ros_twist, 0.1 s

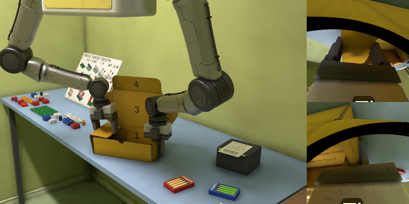R 248 -47 24, 0 -2 -100, 28 -96 2, 9. L 188 159 76, 4 -14 -99, 27 -95 15, 68. Base. Camera -772 -730 556, 79 55 -27, 57 -82 1

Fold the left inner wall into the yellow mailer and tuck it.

right_twist: {linear: {x: 0.000, y: 0.000, z: 0.000}, angular: {x: 0.00, y: 0.00, z: 0.00}}
right_gripper: {position: 0.007}
left_twist: {linear: {x: -0.008, y: 0.001, z: -0.066}, angular: {x: 0.39, y: 0.05, z: 0.00}}
left_gripper: {position: 0.058}
cmd_vel: {linear: {x: 0.000, y: 0.000}, angular: {z: 0.00}}
